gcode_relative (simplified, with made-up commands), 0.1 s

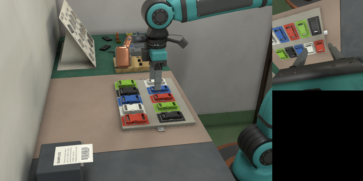R 490 -31 160, 0 0 -100, 8 100 0, 70. Camera 756 857 614, -20 -86 -47, -97 23 -1

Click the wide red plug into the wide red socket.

G91 G1 X-0.1 Y-0.3 Z0.4
